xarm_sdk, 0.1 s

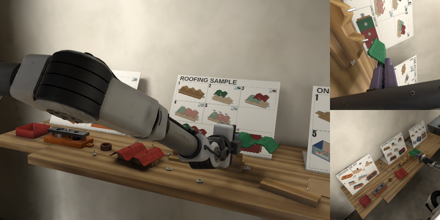R 767 -446 127, 100 -2 -9, 9 -1 100, 2. Base. Camera -45 -685 396, 84 50 -22, 52 -86 3
arm.set_servo_cartesian([767.0, -446.3, 127.2, 95.0, -0.3, 89.0])
arm.set_gripper_position(16)
base.move(0.0, 0.0, 0.0)

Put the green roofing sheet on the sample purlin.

arm.set_servo_cartesian([778.3, -354.1, 124.5, 94.7, 0.0, 94.8])
arm.set_gripper_position(4)
base.move(0.1, -0.1, 0.0)
